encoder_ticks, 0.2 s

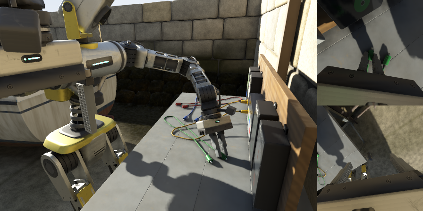R joints 116 71 -87 101 -75 115 -134, 381 -370 292, 0 0 -100, -21 -98 0, 110. L joints 69 43 -87 102 61 -54 25, 507 110 15, 39 -32 -87, -63 -78 0, 14. Torso joints 428. Base. Camera 619 -491 422, -47 80 -36, 87 49 -4
3369,2854,1057,3196,1190,3358,519,110,2838,2539,1055,3208,2738,1432,2334,14,428,0,0,2048

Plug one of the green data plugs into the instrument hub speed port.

3369,2853,1057,3196,1190,3358,519,110,2838,2539,1055,3207,2738,1432,2334,0,428,0,0,2048
